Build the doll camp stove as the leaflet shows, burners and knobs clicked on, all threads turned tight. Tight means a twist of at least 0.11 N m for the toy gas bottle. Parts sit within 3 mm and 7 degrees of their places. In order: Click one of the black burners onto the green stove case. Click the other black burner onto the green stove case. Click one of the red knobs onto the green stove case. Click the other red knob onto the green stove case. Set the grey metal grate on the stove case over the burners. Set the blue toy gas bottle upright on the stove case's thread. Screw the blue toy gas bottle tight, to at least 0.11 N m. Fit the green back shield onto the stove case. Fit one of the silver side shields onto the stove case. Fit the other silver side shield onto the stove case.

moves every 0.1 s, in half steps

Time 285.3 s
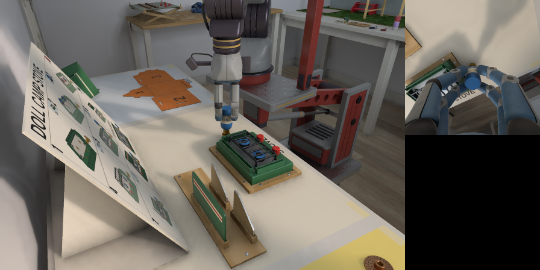C531 R513577408500600500508500600018t518483647i518517646m482517646r482483646e529440463

R500500500t500499500i500502500m500502500r500498500
Ri500499500
Ri500499500m500499500r500501500
R500500500500486500500
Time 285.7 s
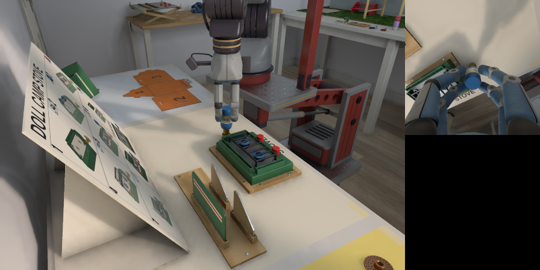C531 R513577408500600500508500600021t518482647i518518647m482519646r482481647e529440463

R500500500500444500500
R500500500500404500500
R500500500500386500500
R500500500500384500500
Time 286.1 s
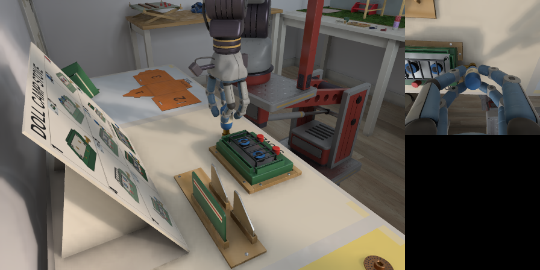C531 R513577408500600500444500583021t518482647i518518647m482518647r482482647e529440463

R500500500500384500500
R500500500500384500500
R500500500500384500500
R500500500499384498500
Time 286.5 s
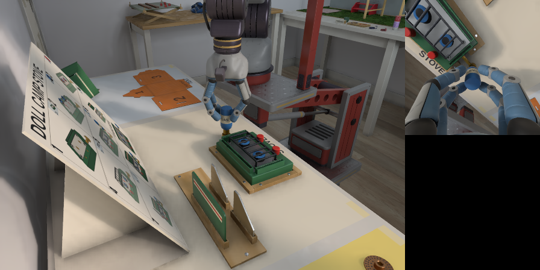C531 R513577408499600500401500514021t518482647i518518647m482518647r482482647e530440463

R500500500501382497500
R500500500500382500500
R500500500500384500500
R500500500500384500500
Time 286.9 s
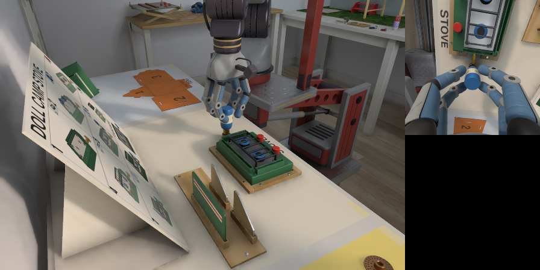C531 R513577408500600500418500443021t518482647i518518647m482518647r482482647e529440463

R499500498500384500500
R500500500500384500500
R500500500502384499500
R500500500502382499500
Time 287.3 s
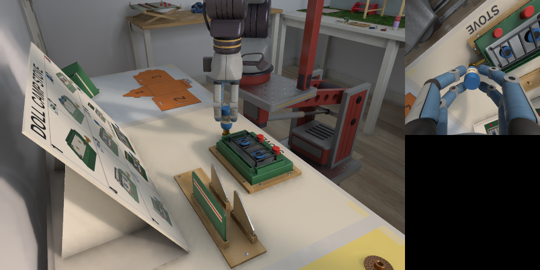C531 R513577407500600500497500400021t518482647i518518647m482518647r482482647e529440463

R500500500499382498500
R500500500499384498500
R500500500500384500500
R500500500500384500500t500503500i500498500m500497500r500502500
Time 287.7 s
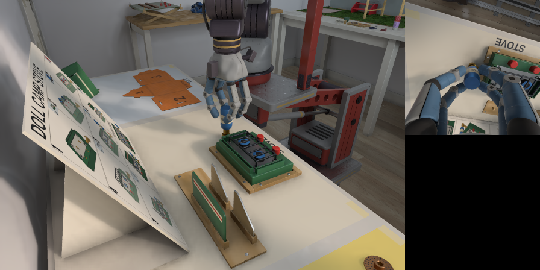C531 R513577408500600500573500431021t518482647i518518647m482518647r482482647e529440463

R500500500500384500500t500505500i500495500m500495500r500505500
R500500500500398500500t500505500m500495500
R500500500500438500500t500505500i500495500m500495500r500505500
Rt500505500i500495500m500495500r500505500
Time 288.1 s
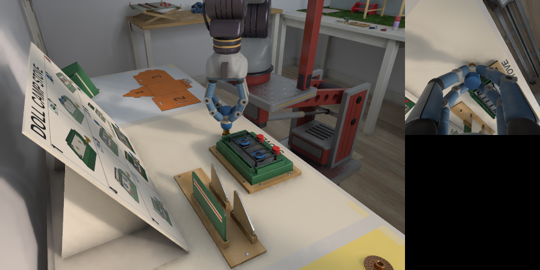C531 R513577408500600500599500483010t518488647i518513647m482513647r482487647e529440463

Rt500505500i500495500m500495500r500505500
Rt500506500i500499500m500495500r500505500
Rt500507500m500499500r500503500
Rt500504498i500495498m500495498r500504498
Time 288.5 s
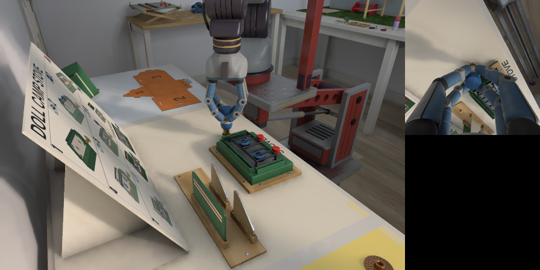C531 R513577408500600500599500483006t519491648i518513647m482510648r482490647e529440463

R500500500500514500500t500506496i500489496m500490495r500508496
R500500500500554500500t500508495i500486494m500487494r500511494
R500500500500594500500t500507497i500489496r500510496
R500500500500612500500m500490496
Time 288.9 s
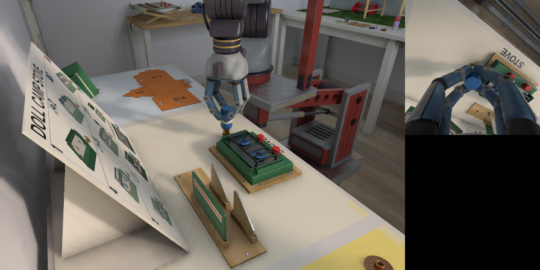C531 R513577408500600500581500441001t519493646i518509646m482508646r482492646e529440463

R500500500500614500500t499507497i500489496m500490496r500510496
R500498500500614500500t499508496i500488495m500488495r500511495
R500498500500616500500t499509496i500487495m500487495r500512495
R500500500501616502500i500487494m500487494
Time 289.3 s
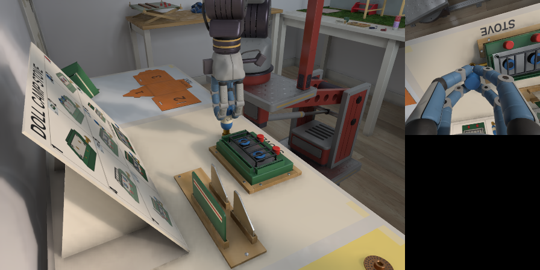C531 R513577408500600500511500401000t519493646i518508646m482507646r482492646e529440463

R500500500501614502500
R500500500500614500500r500513494
R500498500500616500500
R500500500500616500500
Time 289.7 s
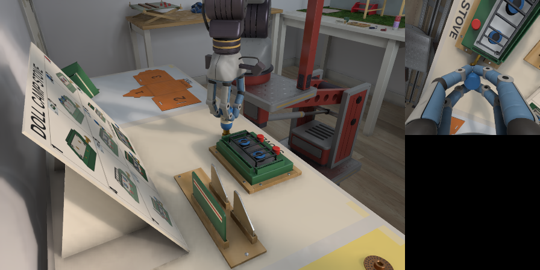C531 R513577408500600500435500424000t519493646i518508646m482507646r482492646e529440463

R500500500498614501500
R500500500499614503500
R500498500501616502500
R502500499500616500500
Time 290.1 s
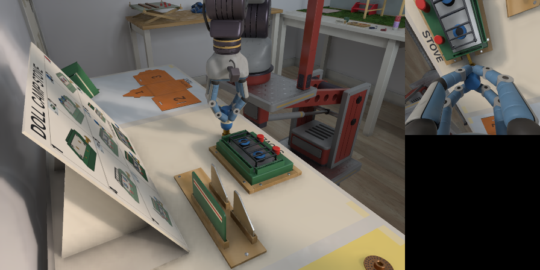C531 R513577408500600500401500486000t519493646i518508646m482507646r482492646e529440463

R500500500500614500500
R499500498500614500500
R499500498500616500500
R500498500501616502500
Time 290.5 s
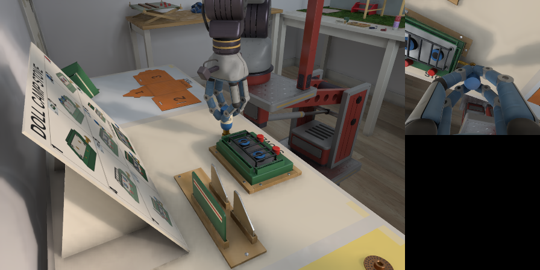C531 R513578408500600500430500571000t519493646i518508646m482507646r482492646e529440463

R500498500501614502500
R500500500499614503500
R500500500498604501500i500488495m500488495r500512495
R499500498500570500500t499502498i500495497m500495497r500505497
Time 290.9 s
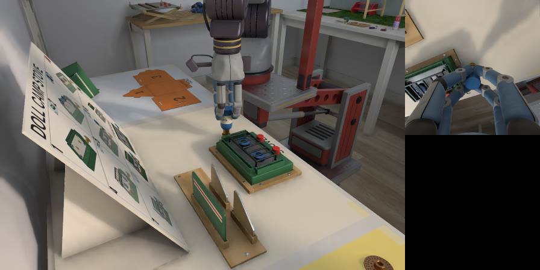C531 R513577408500600499498501600000t519493646i518508646m482507646r482492646e529440463

R499500498500536500500t499494500i500504500m500505500r500496500
Rt499489500i500510500m500510500r500490500
R500498500t499489501i500510501m500510501r500489501
Ri500509501m500510501r500490501
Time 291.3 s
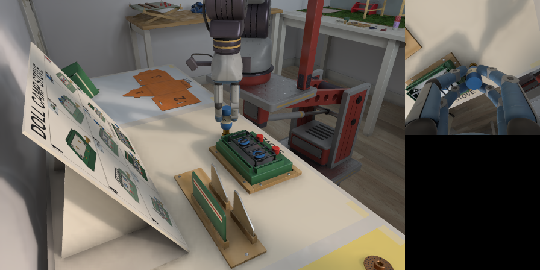C531 R513577408500600499508501600018t518482647i518517646m482516646r482483646e529440463

Ri500506501m500507501r500496501
Rt501500500i500502500m500502500r500499500
Rt500501500i500499500m500499500r500501500
R500500500500468500500
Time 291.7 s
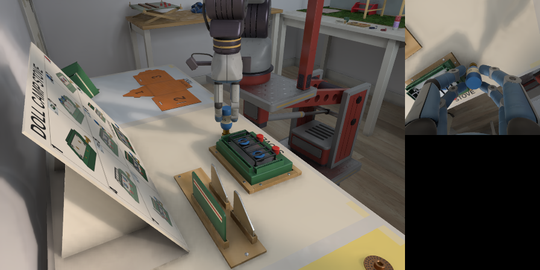C531 R513577408500600500506500600022t518482647i518519647m482520647r482481647e529440463

R500500500502422499500m500498500
R500500500502392499500
R500500500500384500500
R500500500499384498500
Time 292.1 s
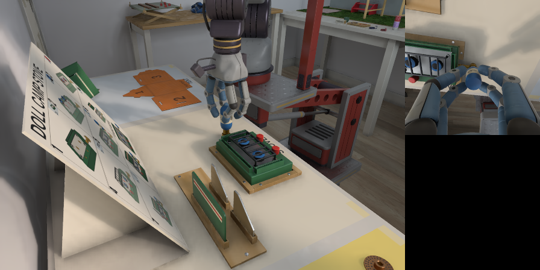C531 R513577408500600500435500576020t518482647i518518647m482518647r482482647e529440463

R500500500499384498500
R500500500500384500500
R500500500500382500500
R500500500500382500500
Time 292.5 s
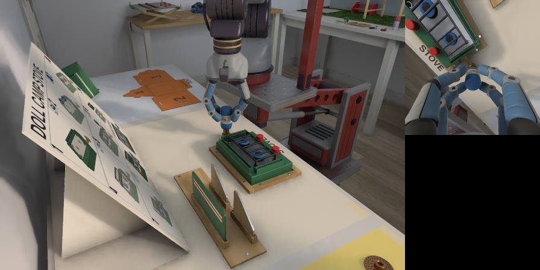C531 R513577408500600500400500503020t518482647i518518647m482518647r482482647e529440463

R500500500500384500500
R500500500500384500500
R500502500502384499500
R500500500501384497500
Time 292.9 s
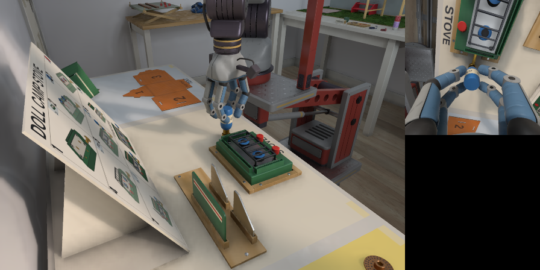C531 R513578408500600500431500428020t518482647i518518647m482518647r482482647e529440463

R500500500501384497500
R500500500500382500500
R500500500500382500500
R500500500500384500500
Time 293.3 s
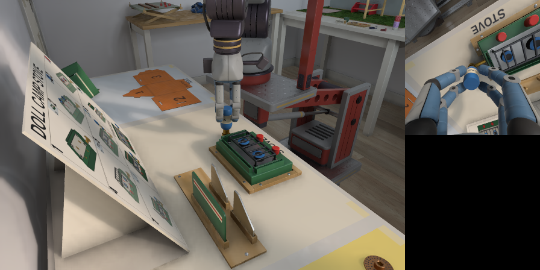C531 R513577408500600500508500400020t518482647i518518647m482518647r482482647e529440463

R500500500499384498500
R500500500499384498500
R500500500500384500500t500501500i500499500m500499500
R500500500500384500500t500504500i500496500m500495500r500504500
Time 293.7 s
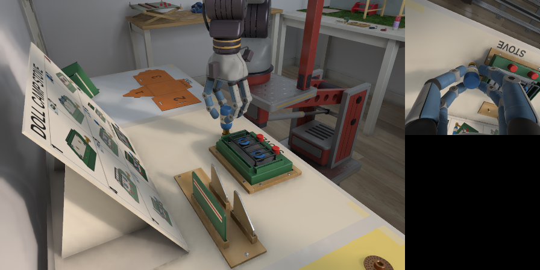C531 R513577408500600500579500439019t518483647i518518647m482518647r482482647e529440463

R500500500500384500500t500505500i500495500m500494500r500505500
R500500500500416500500t500505500i500495500m500494500r500505500
R500500500500462500500t500499500i500495500m500494500r500505500
Rt500498500i500495500m500494500r500505500
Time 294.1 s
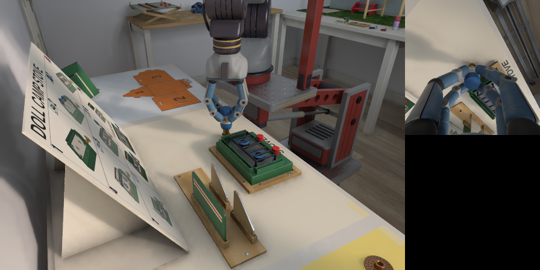C531 R513577408500600500599500483011t518486647i518513647m482511647r482487647e529440463

R499500498500500500500i500495500m500494500r500505500
Ri500499500m500494500r500506500
Ri500500499m500499499r500506499
R500500500t500501500i500497499m500497499r500504499
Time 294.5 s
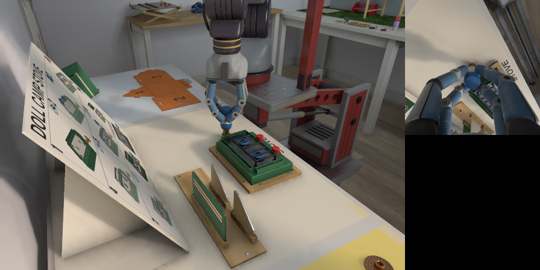C531 R513577408500600500598500483012t518485647i518512647m482508648r482491647e529440463

R500500500500532500500t500505498i500492497m500492496r500506497
R500500500500578500500t500508497i500487495m500488495r500510495
R500500500500606500500
R500500500501614502500
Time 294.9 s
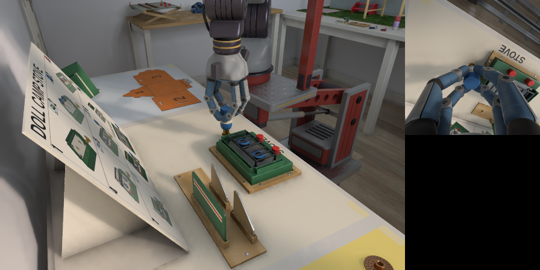C531 R513578407500600500574500433006t519487646i518509646m482505646r482492646e529440463

R500500500501616502500t500506498i500489495m500489495r500510495
R500498500500616500500t500507497i500488494m500487494r500512494
R500498500500614500500t500508497i500487495
R500500500500614500500
